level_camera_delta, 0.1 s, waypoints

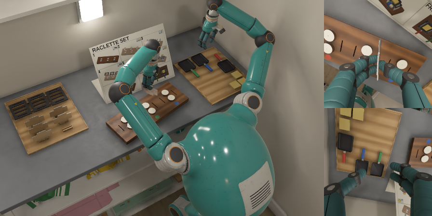R 278 1177 1435, -1 100 0, -67 0 -74, 46, tips 0 -32 145, 12 31 146, -12 31 147. L -8 1290 1235, -3 100 -5, 47 6 88, 0, tips 0 8 144, 12 -6 146, -12 -6 146. Base. Camera 1431, 3 76 65, 100 -4 0

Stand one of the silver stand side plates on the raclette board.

R500500500500500499501t500500500i500500500m500500500 L527500514500508499500t500475484i500521489m500520489 B500500500
